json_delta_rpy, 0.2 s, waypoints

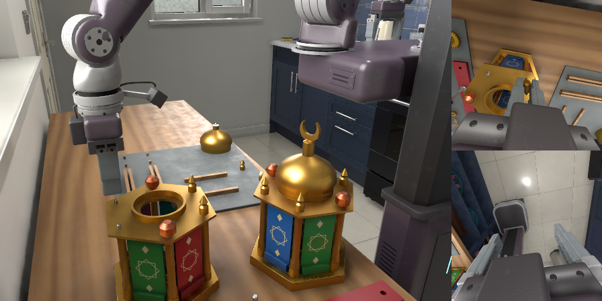R 329 -248 328, 0 0 -100, 0 -100 0, 94. L -50 660 187, 0 0 -100, 100 -6 0, 14. Base. Camera -602 691 464, 85 -36 -39, -39 -92 0

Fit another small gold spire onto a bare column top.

{"right": {"position": {"x": -0.2, "y": 0.2, "z": 0.1}, "rotation": {"roll": 0.1, "pitch": 0.0, "yaw": 0.0}}, "left": {"position": {"x": -0.6, "y": -2.6, "z": -6.8}, "grip": 0.00}, "base": {"forward": 0.1, "left": 0.3, "turn_left": 0.0}}
